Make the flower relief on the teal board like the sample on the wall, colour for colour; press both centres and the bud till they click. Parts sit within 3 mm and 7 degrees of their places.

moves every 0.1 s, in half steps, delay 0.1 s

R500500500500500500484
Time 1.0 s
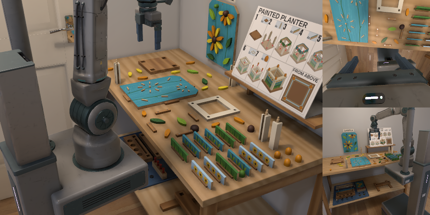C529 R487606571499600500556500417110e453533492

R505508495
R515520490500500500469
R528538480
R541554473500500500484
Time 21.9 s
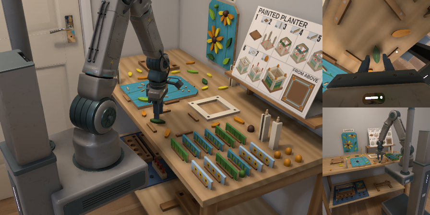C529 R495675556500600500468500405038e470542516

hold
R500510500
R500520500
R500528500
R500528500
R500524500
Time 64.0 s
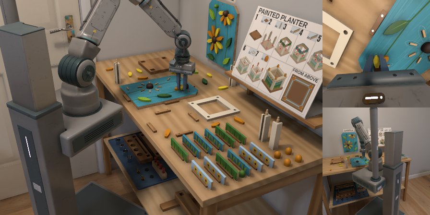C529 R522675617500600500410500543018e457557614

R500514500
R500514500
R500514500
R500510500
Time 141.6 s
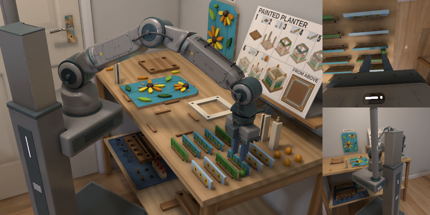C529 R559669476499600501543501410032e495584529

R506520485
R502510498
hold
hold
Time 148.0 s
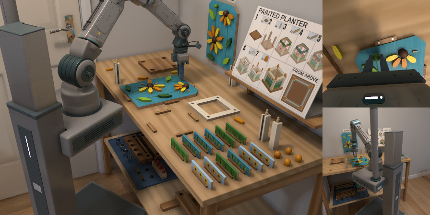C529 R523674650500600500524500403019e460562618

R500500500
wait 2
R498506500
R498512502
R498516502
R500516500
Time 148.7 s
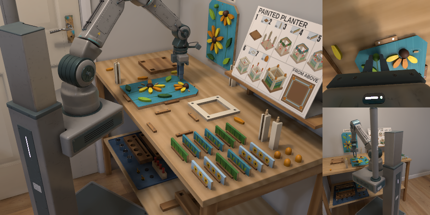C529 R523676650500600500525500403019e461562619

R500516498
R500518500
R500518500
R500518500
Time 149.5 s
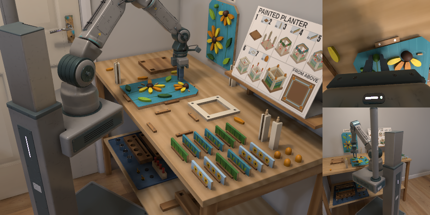C529 R523679650501600500525500403019e462564620

hold
R498506500
R498496500
R498494500
hold
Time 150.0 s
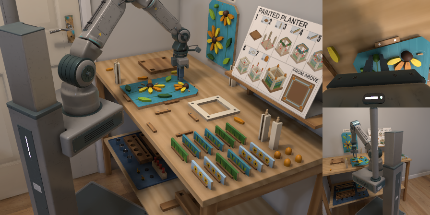C529 R523679650500600500525500403019e462564620

hold
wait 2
R500500498
R500502500500500500510
R500502500500500500507
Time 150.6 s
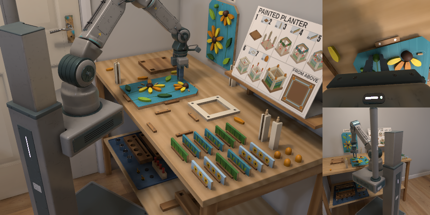C529 R523679650500600500525500403019e462564620

hold
hold
R500498498
R500486498
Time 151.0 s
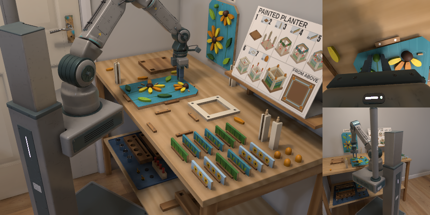C529 R523679650500600500525500403026e462564620

R500470502
R498452514
R495444529500498500500
R491452556500496500500
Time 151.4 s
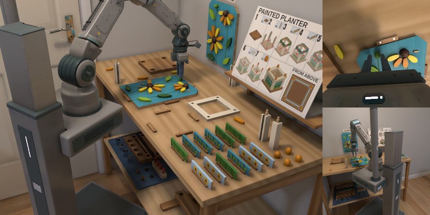C529 R522672652500600500525500403026e460562618

R485468578500494502503
R483490593500492502500
R483504595500490500500
R487516588500492500500
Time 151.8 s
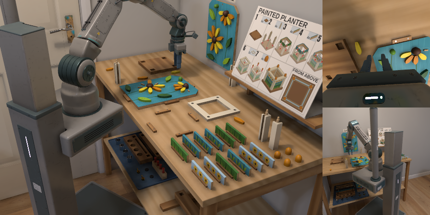C529 R520667668500600500529500404029e457563622

R488526580500492500500
R493534555
R494538531500498500503
R497528512
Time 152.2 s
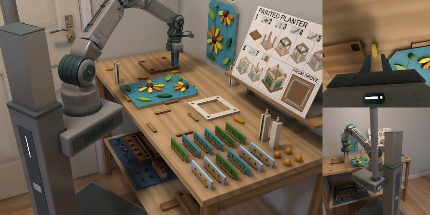C529 R518672682500600500533500406031e458572631

R498516504
R500506500
hold
hold
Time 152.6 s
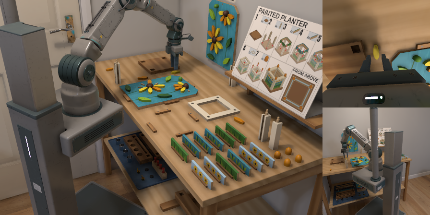C529 R517676683500600500533500406032e459575632

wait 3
R500508500
R502518500
R502526500
R500528500
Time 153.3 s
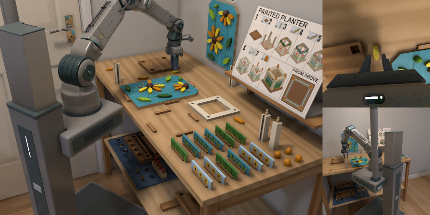C529 R517677683500600500533500406032e459576633

R500524500
R500516500
R500508500
hold
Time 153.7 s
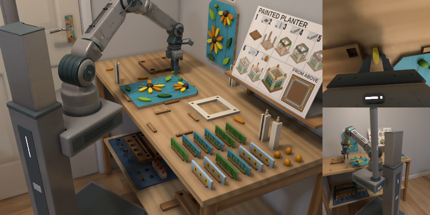C529 R517682683500600500533500406032e460578634

hold
R500500500500500500468
hold
hold
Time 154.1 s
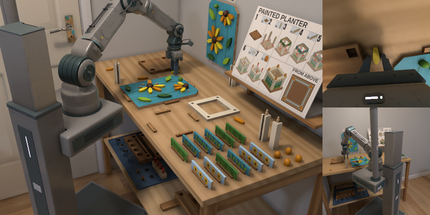C529 R517682683500600500533500406020e460578634

hold
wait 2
R500484500
R498466498
R491444489502506500500
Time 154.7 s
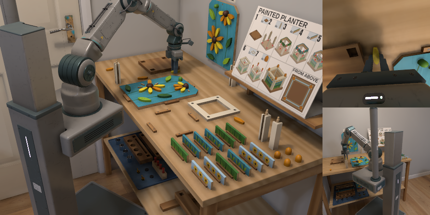C529 R517680683500600500533500406019e460578634

R479434476500514500500
R459438459500530500500
R440454441500546500500
R429474428500558500500e430434468
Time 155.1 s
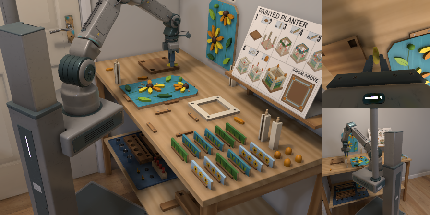C529 R511669677500600501519501402019e454568629

R426488424498562500500
R424500425498562500500
R424502423498562502500
R424504423500562502500
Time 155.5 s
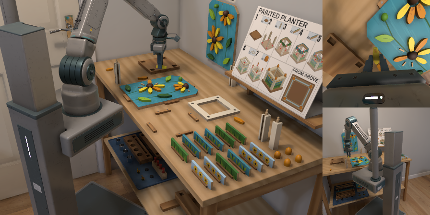C529 R496667661500600500476500403019e440555622

R426506424500560500500
R429512428500554500500
R435518433498544500500
R452528449498528500500
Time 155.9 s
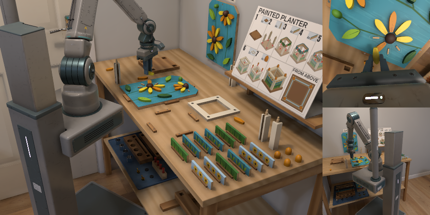C529 R481668646500600501439501421019e430547613

R470532469500514500500
R486526486
R495516495
hold
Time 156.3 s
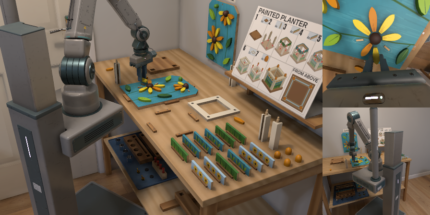C529 R476674640501600500432501427019e428546612

hold
R500500502
hold
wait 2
R500508498
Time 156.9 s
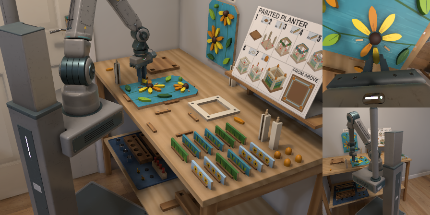C529 R476674640500600500432501427019e429546612

R500514496500498500500
R500518498
R500514500
R500514500
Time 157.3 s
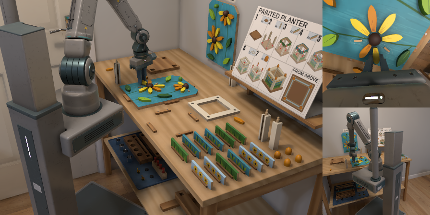C529 R476677640500600500433500426019e430547614

R500514500
hold
hold
R500504500500500500510
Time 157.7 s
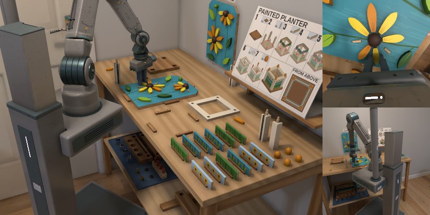C529 R476679640500600500433500426019e431548615

R500504500500500500507
hold
hold
R502496500
